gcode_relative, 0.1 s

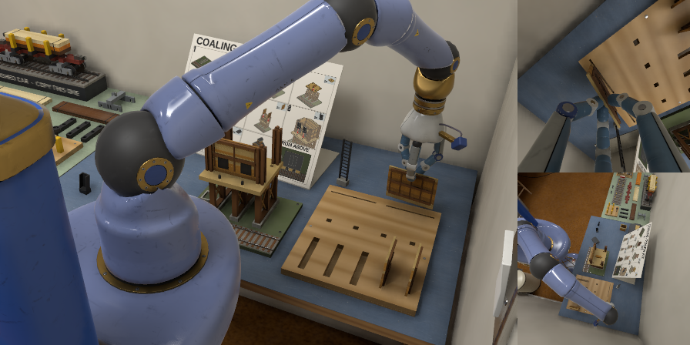R 591 -293 105, 1 0 -100, -44 90 0, 5, tips 0 -8 146, 13 8 148, -7 3 145. Base. Camera -407 -372 733, 76 33 -56, 41 -91 1

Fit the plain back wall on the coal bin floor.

G91 G1 X1.0 Y12.9 Z15.0 A-0.1 B-0.1 C-5.9 S0.0
